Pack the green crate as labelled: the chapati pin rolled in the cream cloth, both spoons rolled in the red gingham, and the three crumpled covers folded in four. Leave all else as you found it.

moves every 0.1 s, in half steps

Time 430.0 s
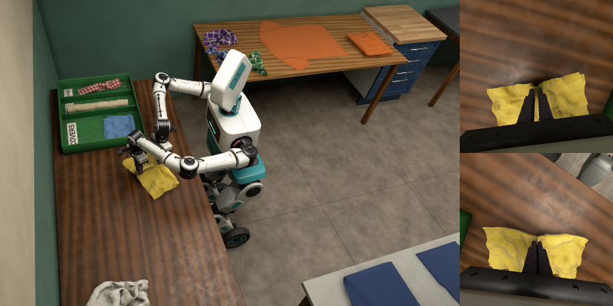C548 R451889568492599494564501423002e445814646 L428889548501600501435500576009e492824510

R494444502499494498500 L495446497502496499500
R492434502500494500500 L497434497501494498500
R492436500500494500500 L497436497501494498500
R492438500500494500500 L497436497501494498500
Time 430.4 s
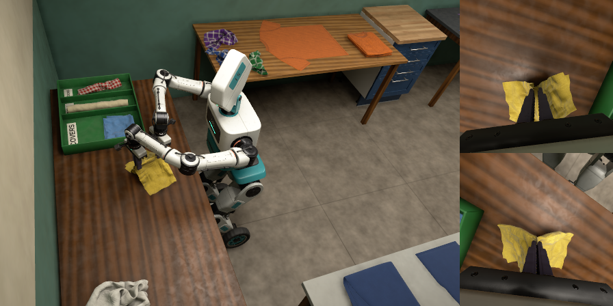C548 R449876568493599493568500426002e447809648 L427876547503600502432500574009e491818512

R492436502500494500500e511466503 L498436499503494497500
R492436502500494500500 L497436497503494497500
R490438501501494502500 L494440495501492498500
R483452505504486505500 L493452496505486503500e506472506
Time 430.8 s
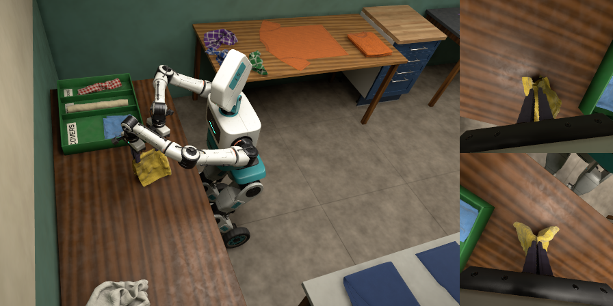C548 R447862569492599493571500430002e449803648 L426862546505600505429500570009e491812517

R473466508507478508500 L489466493508478506500
R469472507509474510500 L489472491511474507500
R467472508509474510500 L489472491511474509500
R467472508507474510500 L491472492509476510500
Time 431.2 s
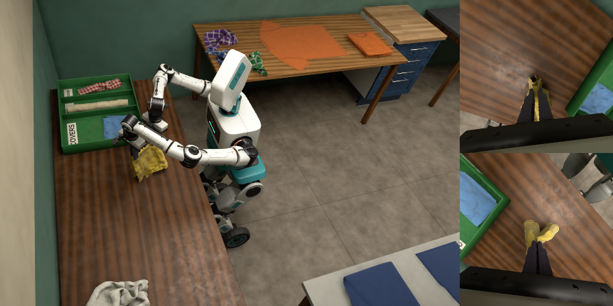C548 R441854570487599497583509444002e450800647 L424854545497599512417491555009e494809513

R467472508505474511500 L491470492509476510500
R465472509505474511500 L490470495507474510500
R466472506506474513500 L490472495507474510500
R466472506504474513500 L492472494507474510500
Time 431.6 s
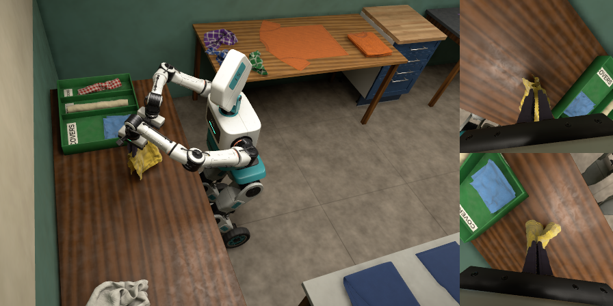C548 R433848572479598498591519463002e451798647 L422848544487598517409481537009e497807507

R466472504504474513500 L492474494507474510500
R464478505504474513500 L493480496505474511500e522488475
R461486502504472513500 L492486494504472513500
R460490500502470514500 L494488494502470514500
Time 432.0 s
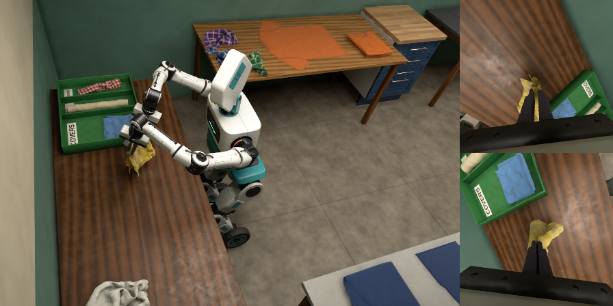C548 R425843573470595495594529483002e451797649 L420843542474595517406471516009e501805501

R462492499500470515500e500498521 L494490494502470514500
R462492499500470515500 L493490496502472514500
R461488497500470515500 L493488498500472515500
R461490495498470513500 L493490498500470513500
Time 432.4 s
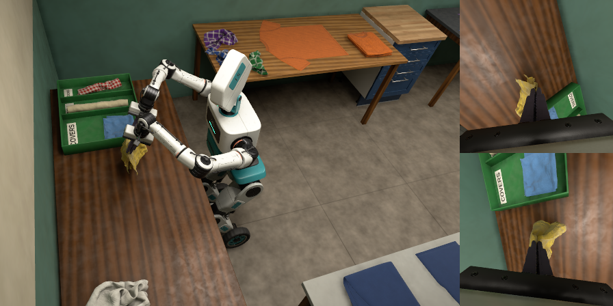C548 R416841572462592488592539505002e451797653 L418841541460591510408460495002e506804497

R461490495498470513500 L494492500500470513500
R461490495496470516500 L492490502498470513500
R462488493496470516500 L494488500496470514500e506478506
R464488492496470514500 L492490502496470514500e504476511
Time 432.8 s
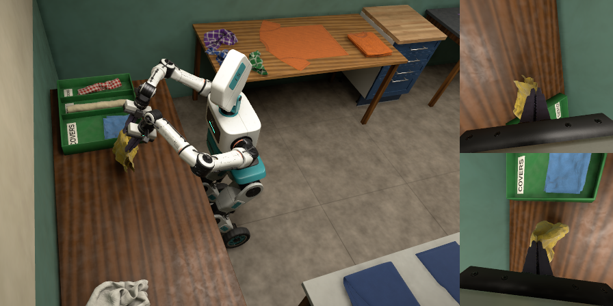C548 R408839571456587476583549525002e450800658 L417839541450586498417451475002e507801497

R462490491493470512500 L492490502496470514500
R462492491493470512500 L493490504495470512500
R466490492493472512500 L493490504495474510500
R480492496496482507500 L495494504496484507500
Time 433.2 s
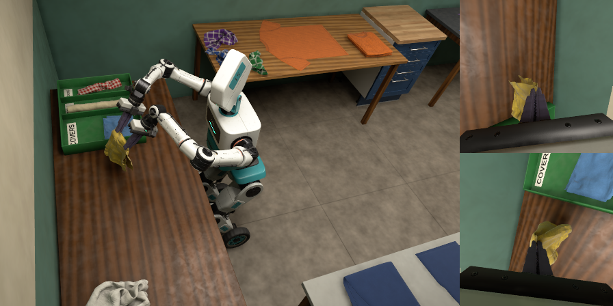C548 R400836569455581463571558541002e448805664 L415836542444581484429442459002e506796502

R493496498
R499500498 L501500498
hold
L500500500
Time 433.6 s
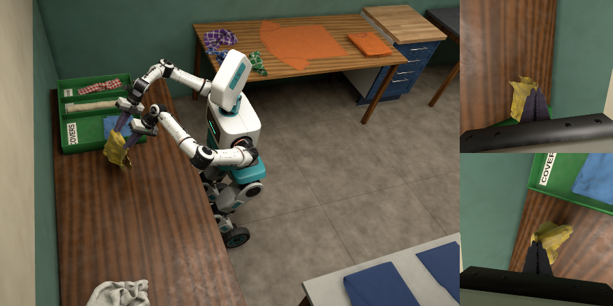C548 R399836569456581461569559542002e448805664 L415836542443580482431441458002e506796502

hold
hold
hold
hold
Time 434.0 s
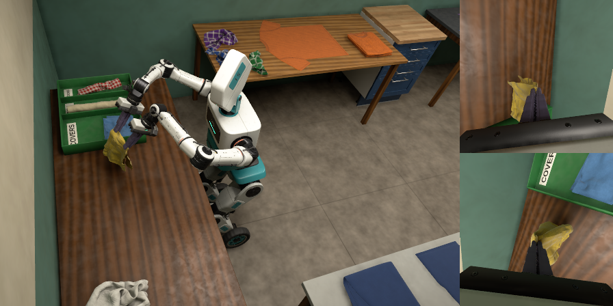C548 R399836569456581461569559542002e448805664 L415836542443580482431441458002e506796502

hold
hold
hold
hold
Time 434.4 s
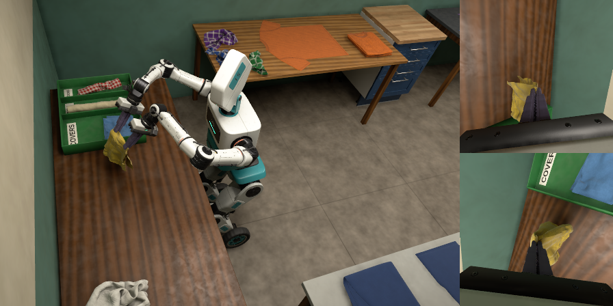C548 R399836569456581461569559542002e448805664 L415836542443580482431441458002e506796502

hold
hold
hold
hold
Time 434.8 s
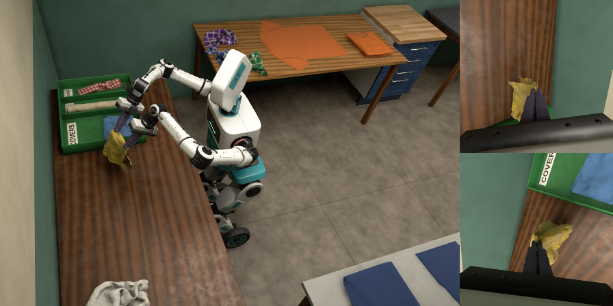C548 R399836569456581461569559542002e448805664 L415836542443580482431441458002e506796502

hold
R504506501505500494500 L502506501509502495500
R507510502509500487500 L507510502518506490500
R506512500509500483500 L506512500522508491500
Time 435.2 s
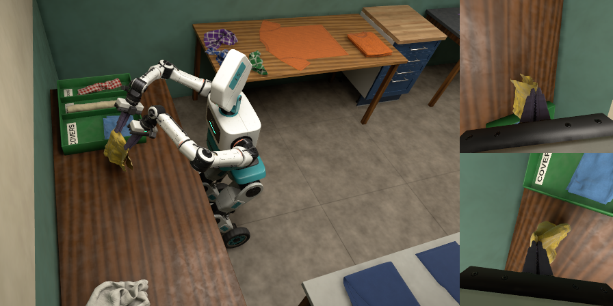C548 R400838569461585464573552544002e448805662 L416837543446584491427448455002e506798501

R507512502509500483500 L507512502522508491500
R507512502510500484500 L507512504522508489500
R507512502512500484500 L507514502522506489500
R507514502512500484500 L507512502520506492500
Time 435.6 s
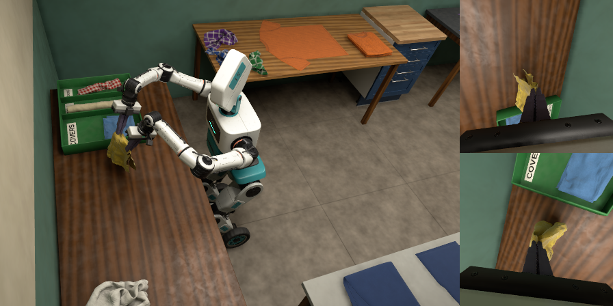C548 R401840570473592471579538548002e448804654 L417840543453588508421462452002e507803496

R507512502510500484500 L506512500520506492500
R507512504510500484500 L507512502522504491500
R507512504510500484500 L507512502522504491500
R507512502510500484500 L507512502522504491500
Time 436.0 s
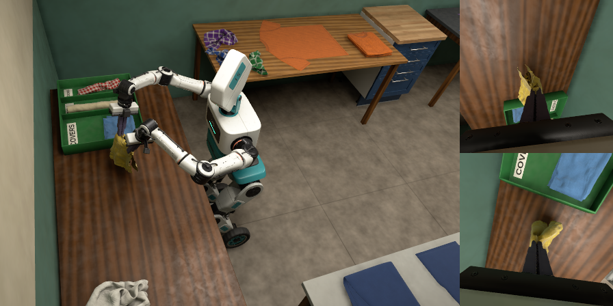C548 R403843570485596478583524550002e448805647 L419843544459588524417476450002e507808492

R507510502510500484500 L507512502522502491500
L504508501513502496500
R501504502503500497500 Le503498497
hold
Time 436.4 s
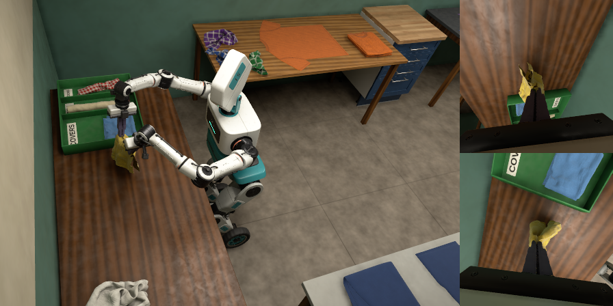C548 R404844571491598482584517551002e449805641 L420844544462587532416482449002e508812490

R500500500 L500498500
hold
hold
hold
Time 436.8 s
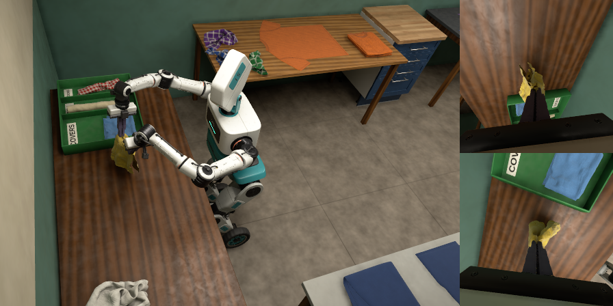C548 R404844570491598482584517551002e449805641 L420844544462587532416482449002e508811490

hold
hold
hold
hold
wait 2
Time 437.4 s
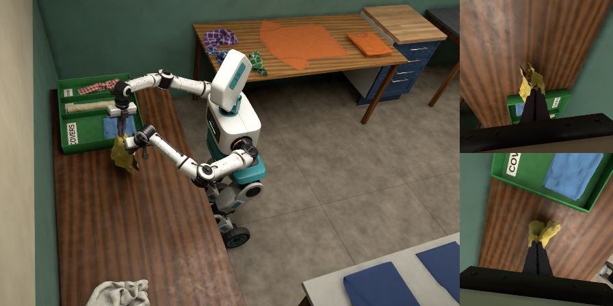C548 R404844570491598482584517551002e449805641 L420844544462587532416482449002e508811490

L501498498499500498522
L502496493499500498530
L506490486500500500500
L513486479500500500538
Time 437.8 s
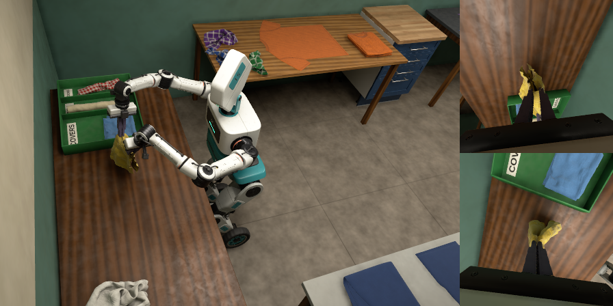C548 R404844570491598482584517551002e449805641 L421843542463587532416483449026e509811490

L514486479
R500496500499500502500 L512488478502500499509
R504478499497502509500e505480522 L515500473511504501500
R510456497495504518500e506470532 L519514467519508500504
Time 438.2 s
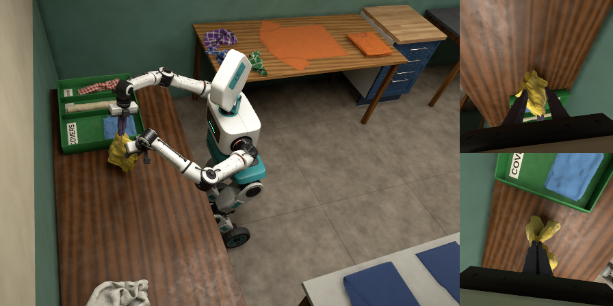C548 R404841571485597481584523550002e450803643 L424842536463585537415485450049e512812486

R513446496494506523500e506472534 L522520462521510500500
R512448498494506523500e509470529 L521520464522510497505
R510448499496506520500 L521520464522508497500
R510446499496506520500 L522518462523508499505
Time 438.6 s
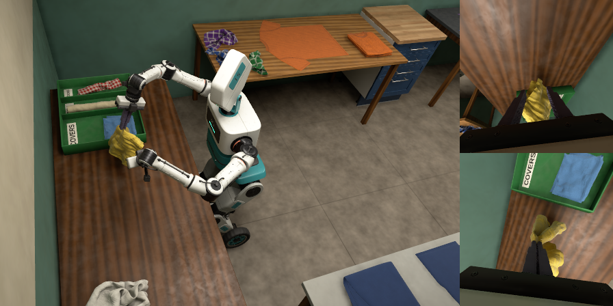C548 R407829570468592478581539544002e452796649 L429846528467578554411494454059e518821479

R512446498494508523500 L522520462523510499500
R512446498494508523500 L519520465521510500500
R511448496494506521500 L513526481517506501500
R512448492491504519500 L510534497514502504504
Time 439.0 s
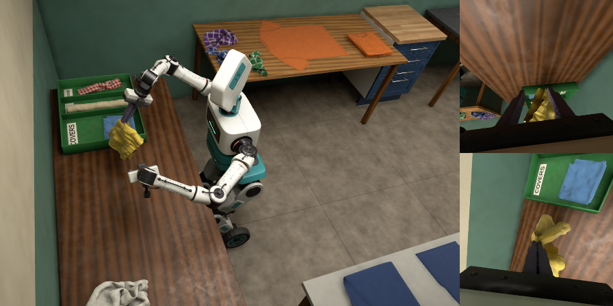C548 R409817569451584476575554538002e455791653 L432852522470568567409500459063e523829475

R514448492489504520500 L507538504514500506500e531528484
R515448493489504520500 L507538502514500506500e529530487
R515448493491504519500 L509538501512500507500e522534489
R513452494491504519500e517476509 L507534502512500505500e522530491
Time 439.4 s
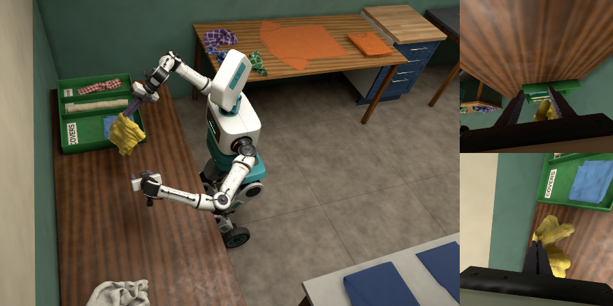C548 R413806567438574472567568531002e458786655 L434860522467560573409500459063e529836472

R507470496493502512500e513484509 L504520501
L500506500502500501503
hold
R500502500
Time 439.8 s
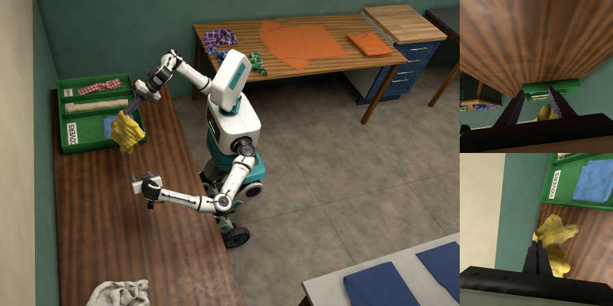C548 R413803567436571471564571529002e460784656 L434862523467557575409500459065e530838472

hold
hold
hold
hold
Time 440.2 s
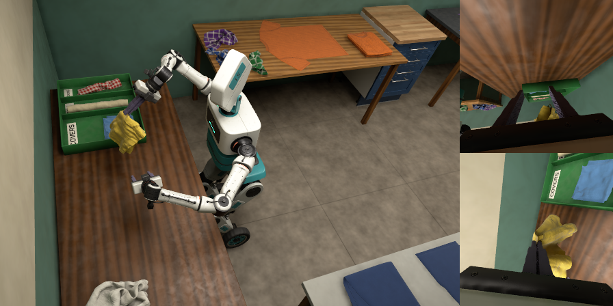C548 R413803567436571471564571529002e459784656 L434862523467558575409500459066e530838472

hold
hold
hold
hold
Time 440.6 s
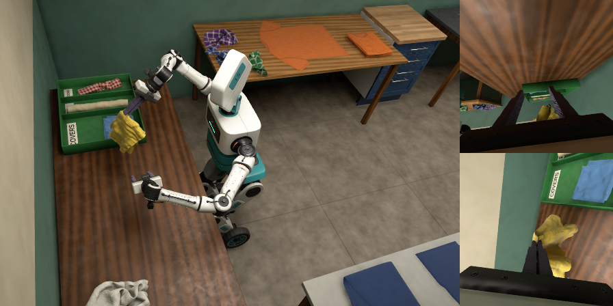C548 R413803567436571471564571529002e459784656 L434862523467558575409500459066e530838472

hold
hold
hold
hold
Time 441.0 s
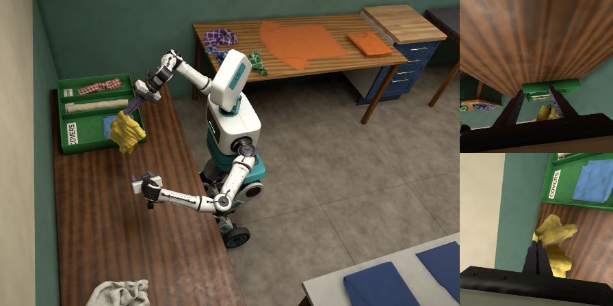C548 R413803567436571471564571529002e459784656 L434862523467558575409500459066e530838472

hold
hold
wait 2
L484490509500506500500
L468482518500512500500
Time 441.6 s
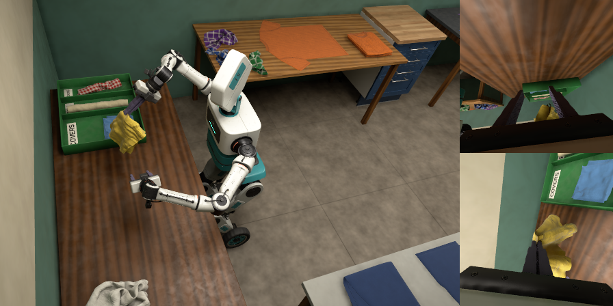C548 R414803567436571471564571529002e459784656 L432860524469557576407500462066e528838473

L463478522500514500500
L464478519500514500500
L464476519500514500500
L462478520498514501500
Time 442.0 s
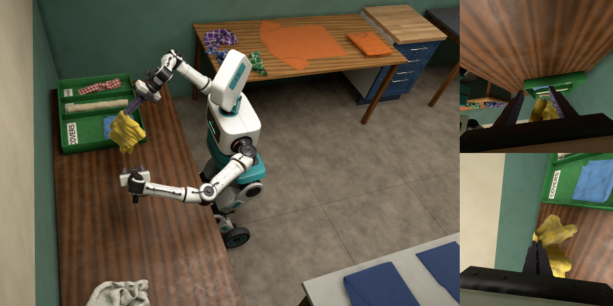C548 R413803567436571471564571529002e459784656 L424855528478557579404501473066e513834482

L462478520498514501500
L466480519500512500500
L479488513500508500500
hold
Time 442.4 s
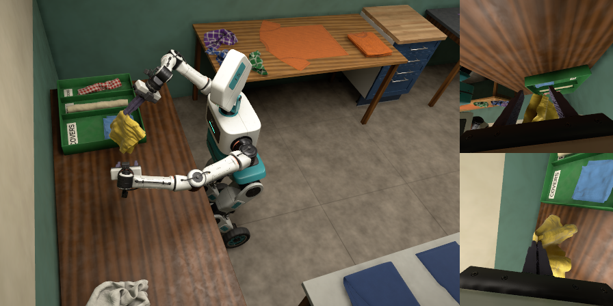C548 R413803567436571471564571529002e459784656 L418852532485558580402501481066e500828495

hold
hold
hold
hold
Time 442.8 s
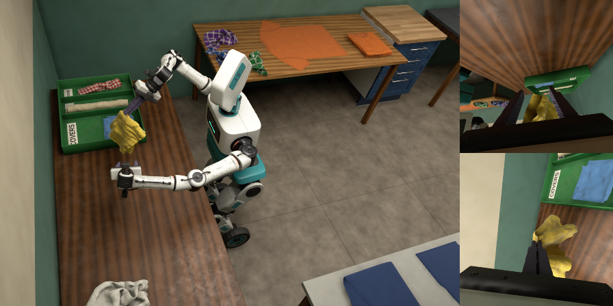C548 R413803567436571471564571529002e459784656 L418852532484558580402500481066e500828496

hold
hold
hold
hold
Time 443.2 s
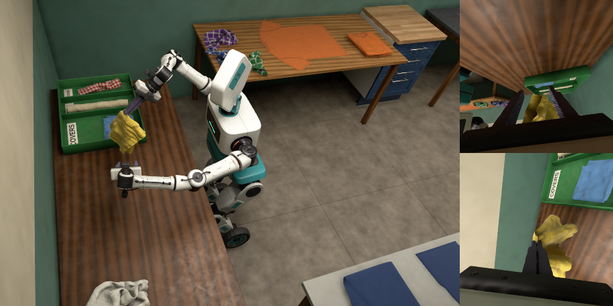C548 R413803567436571471564571529002e459784656 L418852532484558580402500481066e500828495

hold
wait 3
L504498511505490503493
L509496522510480505487
L515494527512476505500e575534429
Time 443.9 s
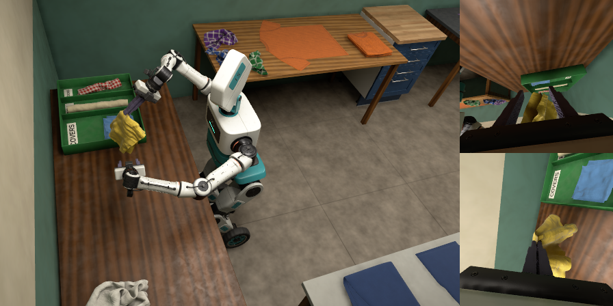C548 R413803567436571471564571529002e459784657 L419851535475554581404499471066e507833488

L514492531514474506481
L512492534514474506500
L514494531514476506494
L513494529514476506500
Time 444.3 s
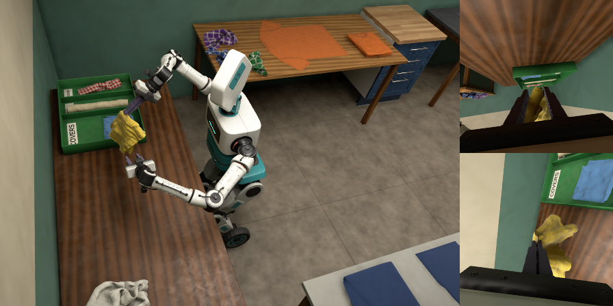C548 R413803567436571471564571529002e459784657 L422850542457544579412499453041e521838477

L513494529514476506500
L505498530512482505500
L494504529
L485508527
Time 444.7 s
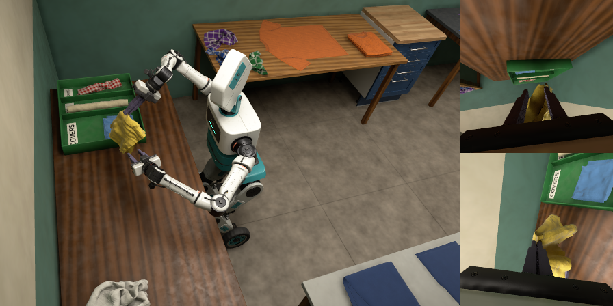C548 R413803567436571471564571529002e459784656 L422850548447537576418500443041e528841473

L483510526
L483510526
L485510526
L485510526e480494510
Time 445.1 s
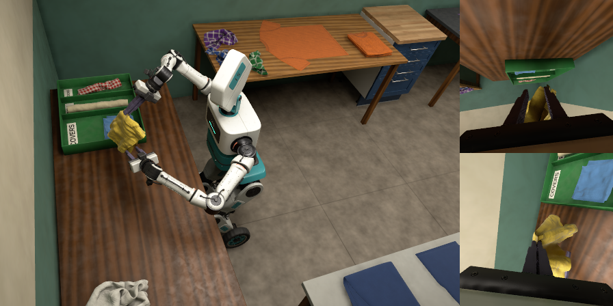C548 R413803567436571471564571529002e459784656 L419852554448537577417500444041e523842476

L483508526
L489504518
hold
L500502500
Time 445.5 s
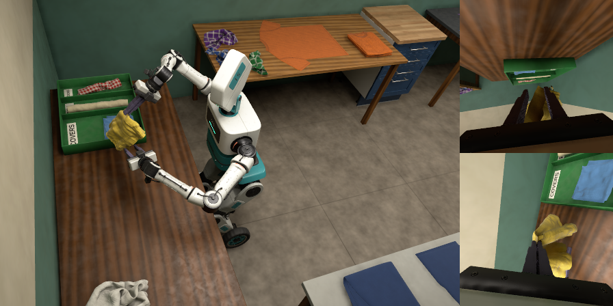C548 R413803567436571471564571529002e459784656 L417853557448537577417500444041e520842478

hold
hold
hold
hold
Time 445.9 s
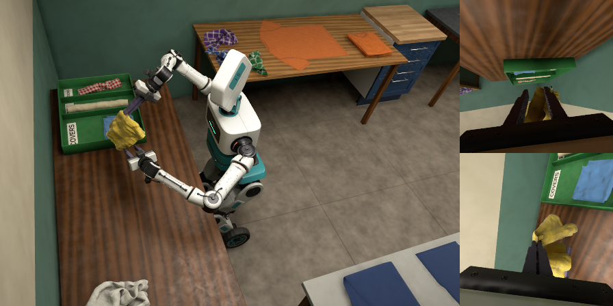C548 R413803567436571471564571529002e459784656 L417853557448537577417500444041e520842478

hold
hold
hold
hold
L500500500500500500486
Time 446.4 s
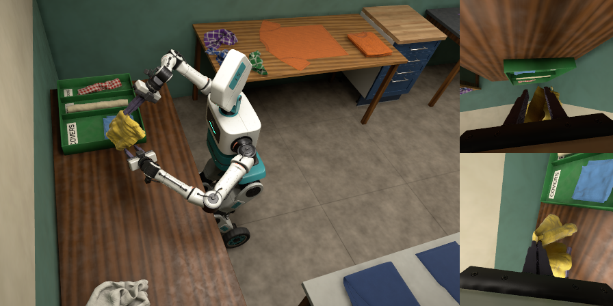C548 R413803567436571471564571529002e459784656 L417853557448537577417500444041e520842478

hold
hold
hold
L500500500500500500490
